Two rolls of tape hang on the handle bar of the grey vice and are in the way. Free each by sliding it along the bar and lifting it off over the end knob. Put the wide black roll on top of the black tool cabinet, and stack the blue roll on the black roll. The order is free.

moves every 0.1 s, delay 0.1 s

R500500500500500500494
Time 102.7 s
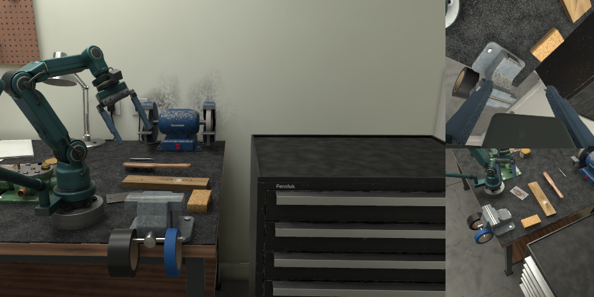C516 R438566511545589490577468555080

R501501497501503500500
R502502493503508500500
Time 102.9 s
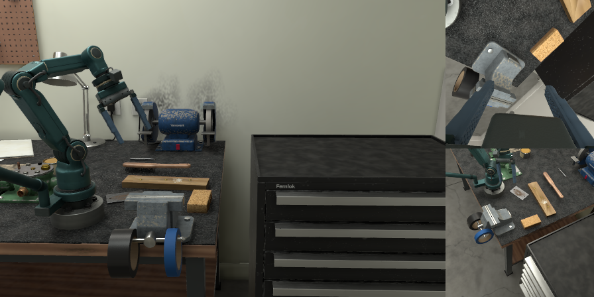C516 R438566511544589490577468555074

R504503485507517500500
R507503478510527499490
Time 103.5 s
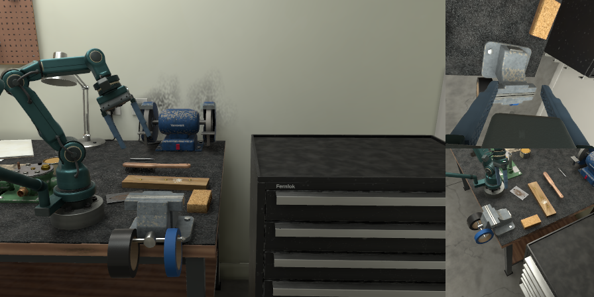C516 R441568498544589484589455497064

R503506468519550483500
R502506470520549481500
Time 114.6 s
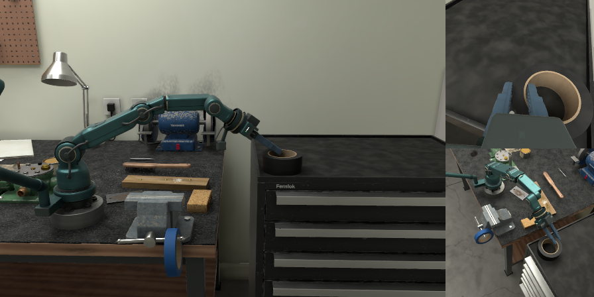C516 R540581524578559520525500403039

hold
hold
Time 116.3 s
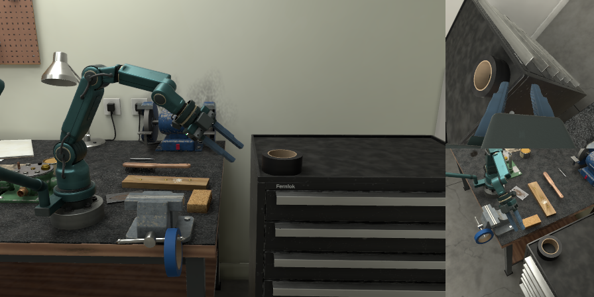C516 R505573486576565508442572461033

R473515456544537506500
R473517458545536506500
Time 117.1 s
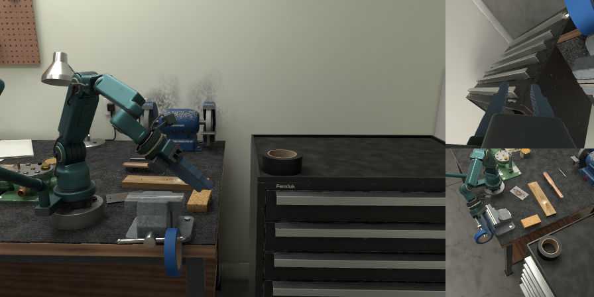C516 R485587458567573515449530580033

R453529465532539523500
R450530467529539520500
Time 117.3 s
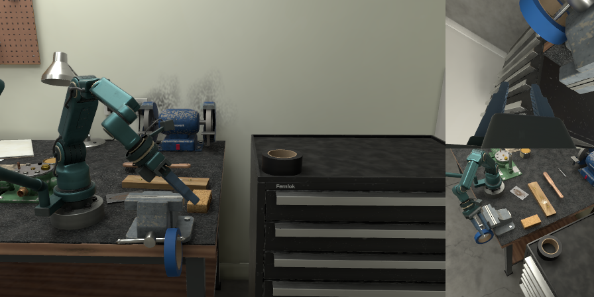C516 R477592451559579516466506594033

R453529473524533514500
R458527479518525509500
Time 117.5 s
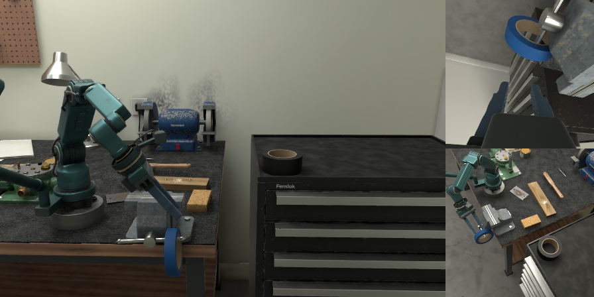C516 R468597446555582516488489599033

R470525486510515504500
R481521492
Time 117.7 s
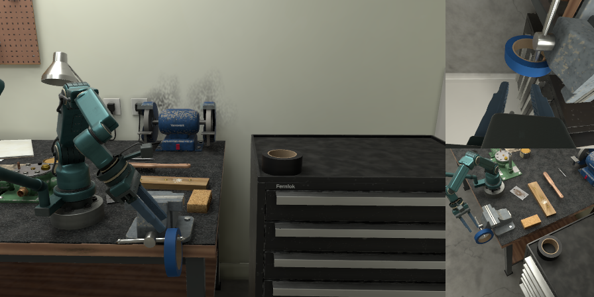C516 R462601443554582517499480598033

R491514496
hold
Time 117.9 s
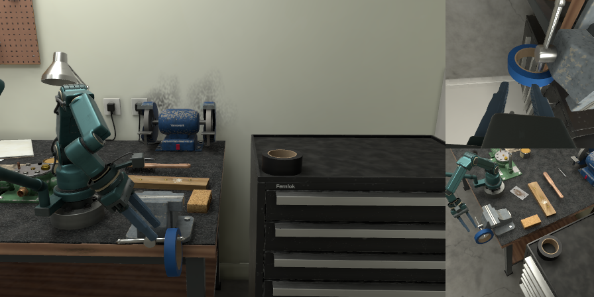C516 R460604443555582517501479598033

hold
hold
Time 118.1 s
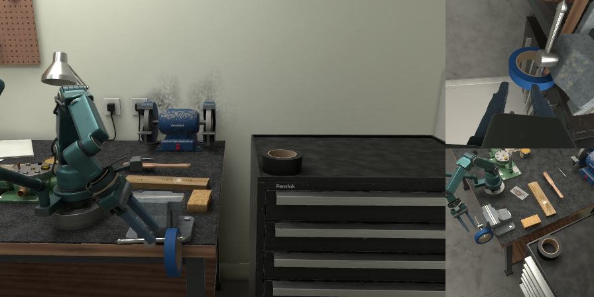C516 R460605442554582517501480598033

R500507500
R500515500
R501527500
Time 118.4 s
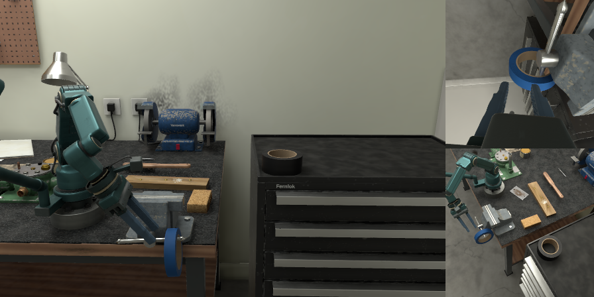C516 R460606442554582516501480598033

R503535500501500500500
R505539501502500500500
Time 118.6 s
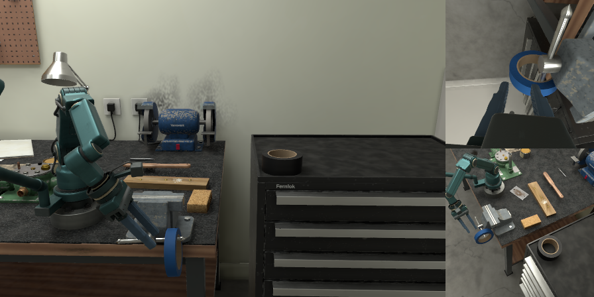C516 R460611442554582517501479598033

R507538503503500500500
R509533504504500500500
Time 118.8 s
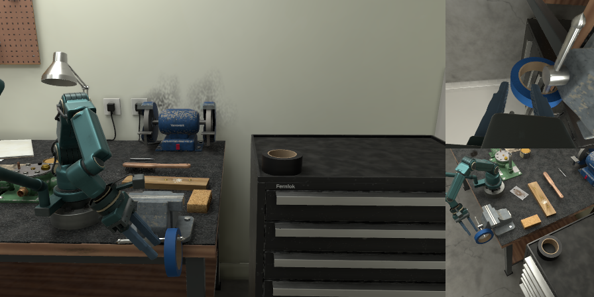C516 R461618443554582518501478598033

R511527505505500501500
R511520505505500501500
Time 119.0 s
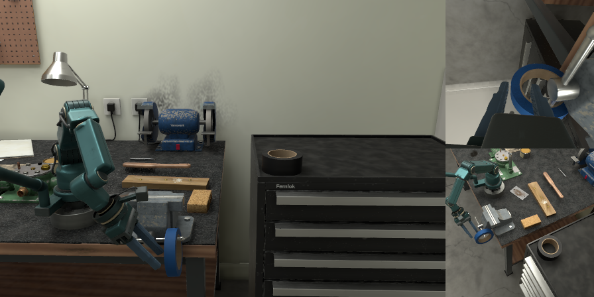C516 R462623443554582520501476597033

R511515504504500500500
R510510503
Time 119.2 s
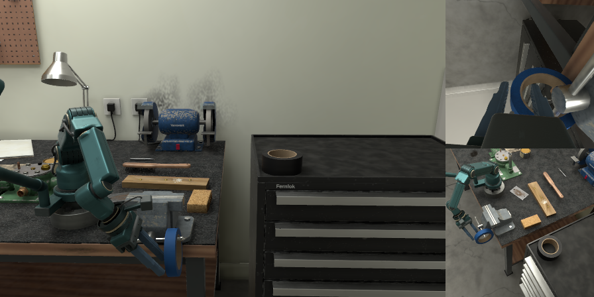C516 R464627444554581523501473596033

R509507502501500500500
R506504501
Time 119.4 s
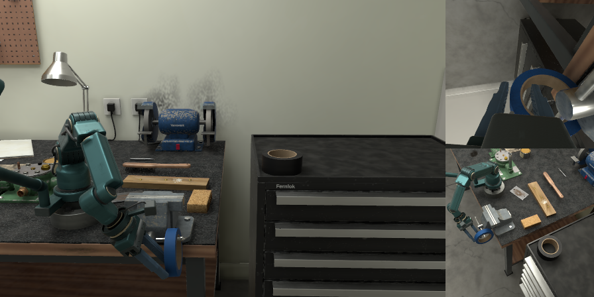C516 R466629445554581524501471596033

hold
hold
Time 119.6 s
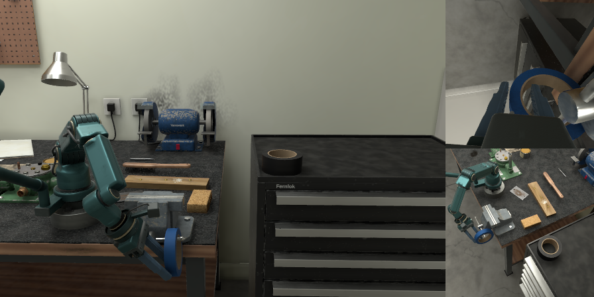C516 R467629445554581524501471596033

hold
R500500500500500500467
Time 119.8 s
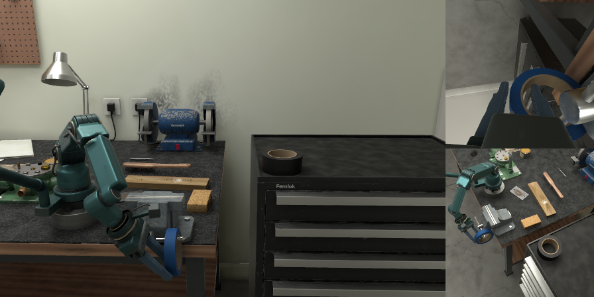C516 R467629445554581524501471596033

hold
hold
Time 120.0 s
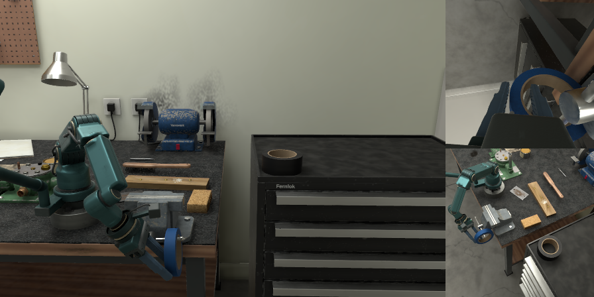C516 R467629445554581524501471596020

hold
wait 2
R504495498
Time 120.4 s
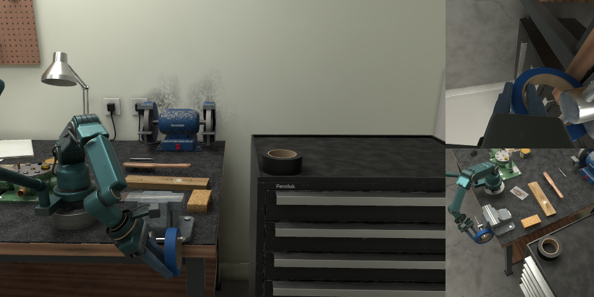C516 R467629445554581524501471596020

R510490497
R521485495
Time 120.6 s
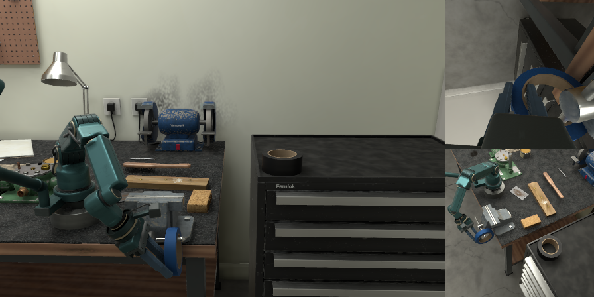C516 R468628444554581524501471596020

R530484496
R536481498
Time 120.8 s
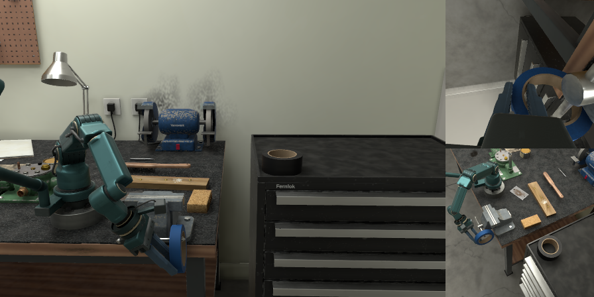C516 R473625444553581524501471596020

R538477501499499499500
R538471508494492497500
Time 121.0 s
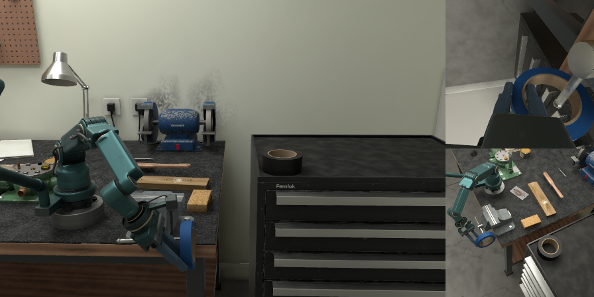C516 R480622444553581524501471596020

R536465516487484494500
R535458524479474488500
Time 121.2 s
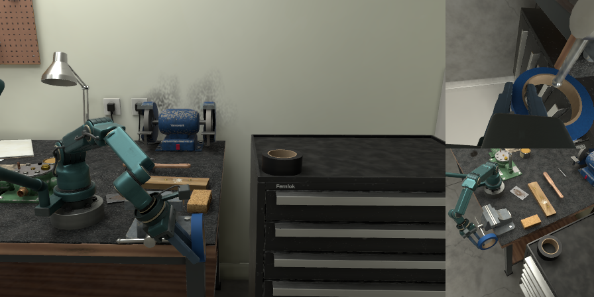C516 R486616446553581523493478597020

R534453528474468482500
R532453530470465478500
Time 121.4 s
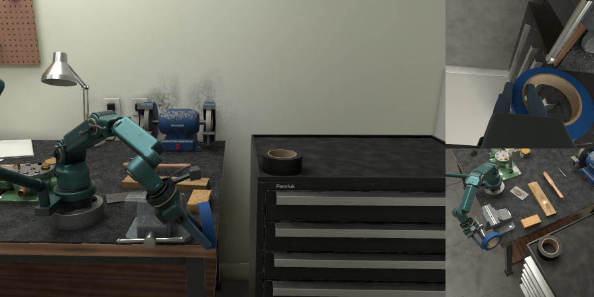C516 R492608450557580521474494596020

R530455530467466475500
R528459529464467475500
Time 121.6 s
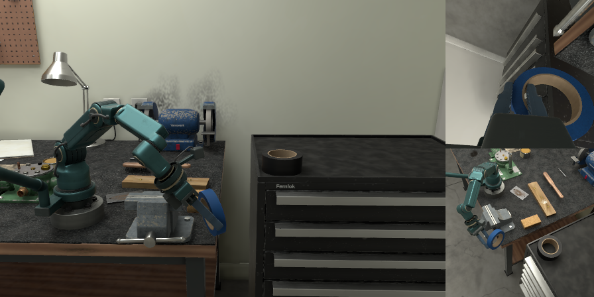C516 R497600456564575518455517588020

R526461528462468477500
R524464528459468483500
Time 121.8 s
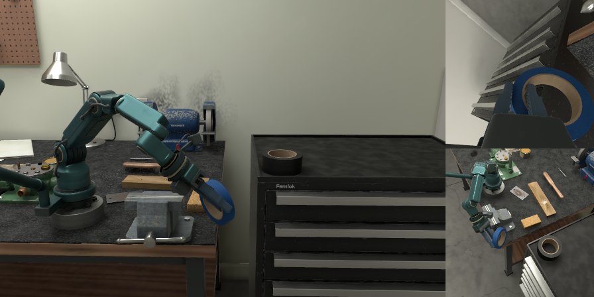C516 R502594460571569515444542571020

R523465529457469488500
R523467530456469491500
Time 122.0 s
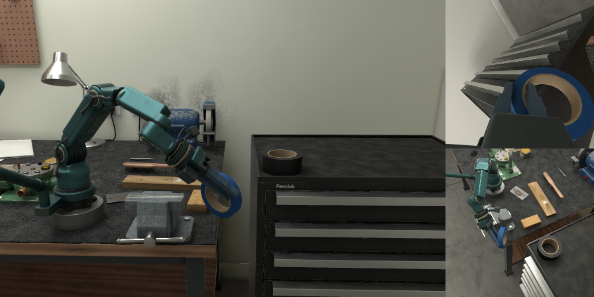C516 R506588465574566511437562547020

R522468531455468493500
R522470533456467495500
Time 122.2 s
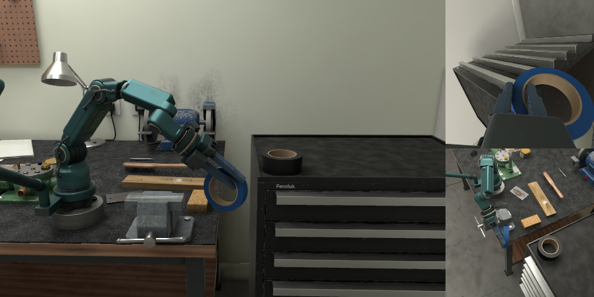C516 R510582471575566507434574516020

R522470535456467496500
R523471538458466496500
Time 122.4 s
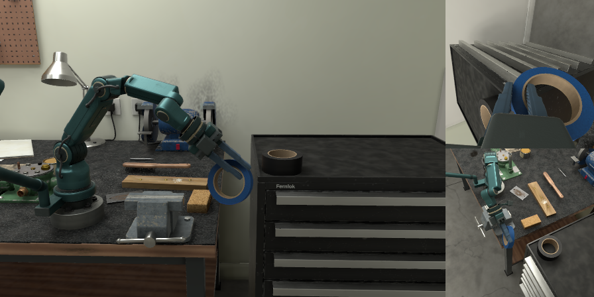C516 R514577477575566505436575483020

R523473540459465496500
R523476544460464497500
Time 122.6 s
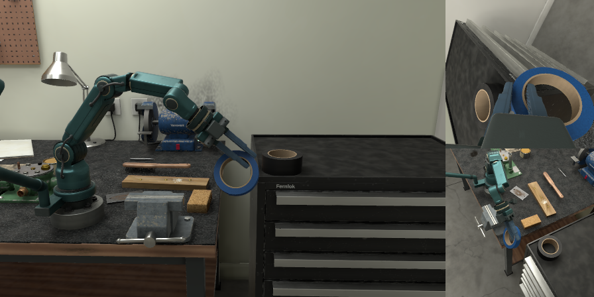C516 R518572483576565504444568452020

R524479548460463496500
R525482552461463491500
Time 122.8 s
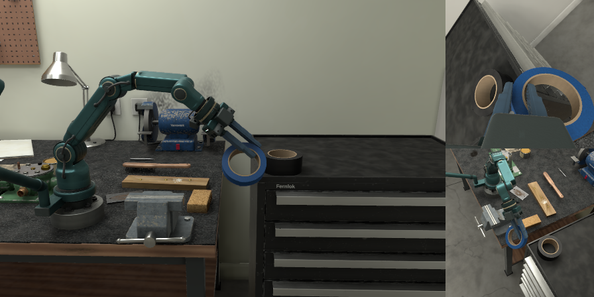C516 R522568491576565505459554426020

R527487556462463486500
R527493559465466483500
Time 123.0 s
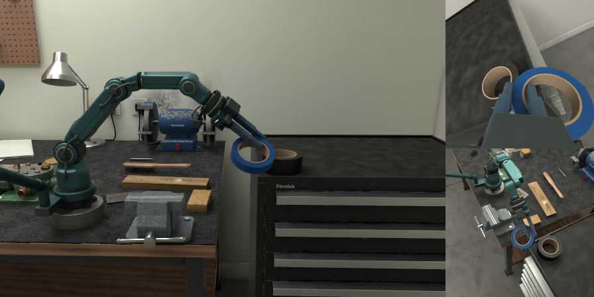C516 R527566501579561508481537409020

R527500559468469483500
R526508553475476486500
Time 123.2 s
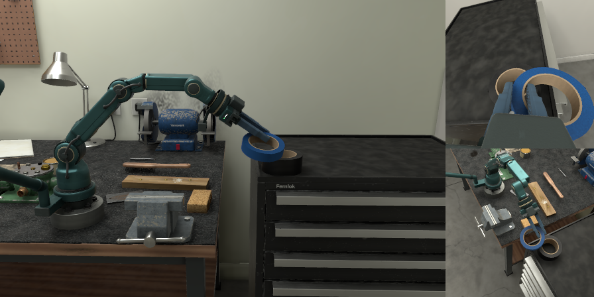C516 R531565511583555512502518402020

R525512543482483489500
R522513530490490493500
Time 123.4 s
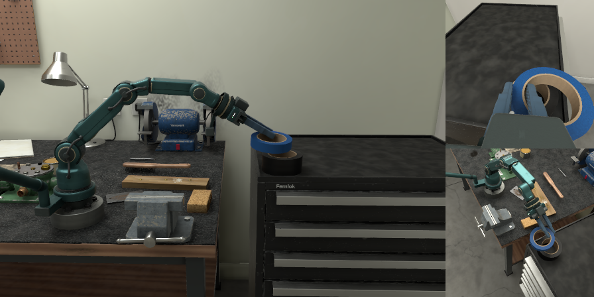C516 R536567519585550515514505401020

R519510517
R512506508
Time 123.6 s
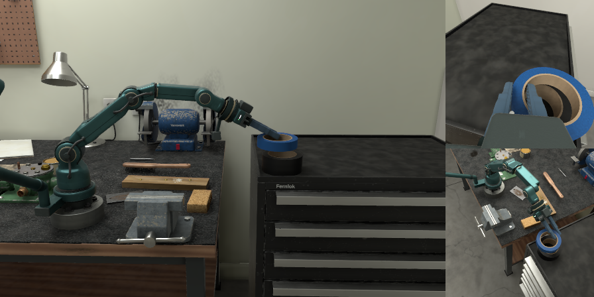C516 R539569523586548517519501402020

hold
hold
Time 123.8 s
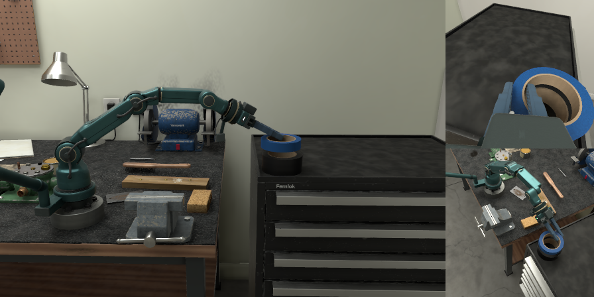C516 R541570524586548517519501402020

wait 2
R501504499
R503508498500500501500
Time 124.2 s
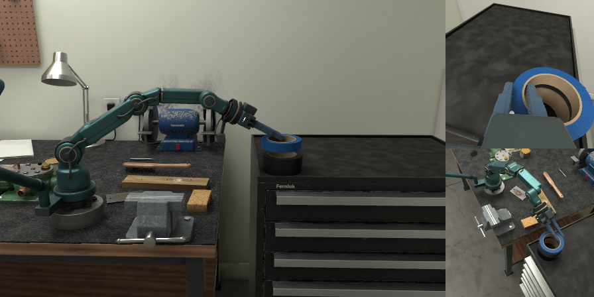C516 R541570524586548517519501402020

R503511498
R502510499
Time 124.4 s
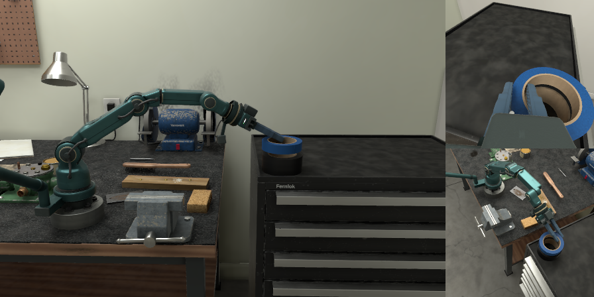C516 R541573524586549517519501402020

R501509499
R500507500
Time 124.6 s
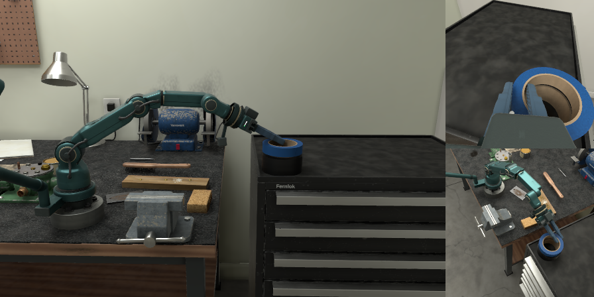C516 R542574524586549517519501402020

R500504500
R500502500
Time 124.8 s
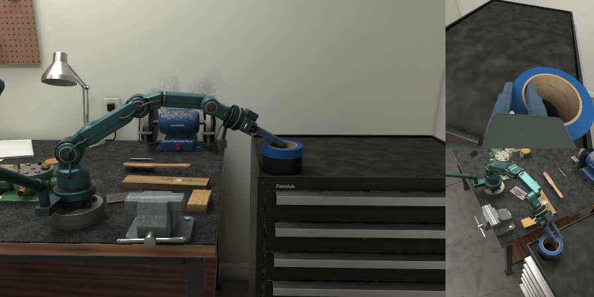C516 R542575523586549517519501402020

hold
hold
R500501500500500501525
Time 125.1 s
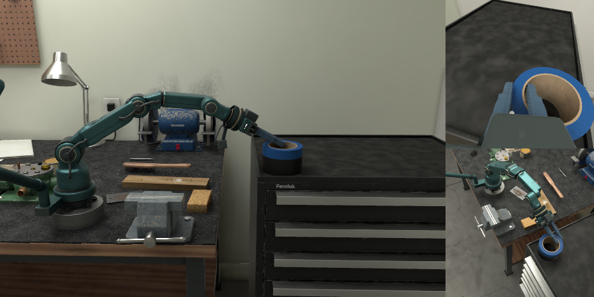C516 R542575524586549517519501402020

hold
hold
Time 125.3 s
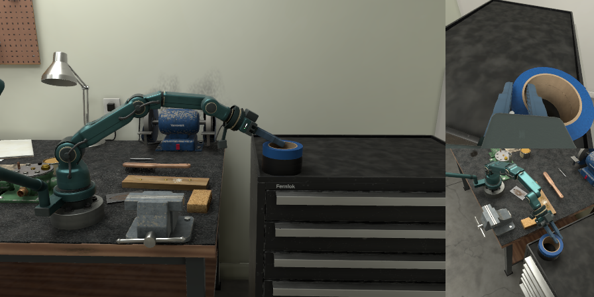C516 R542575524586549517519501402020

hold
hold
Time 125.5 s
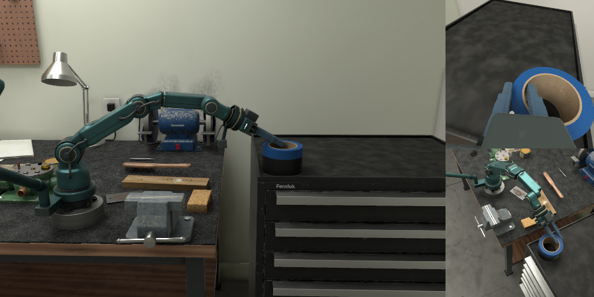C516 R542575524585549517519501402045

hold
R497497499
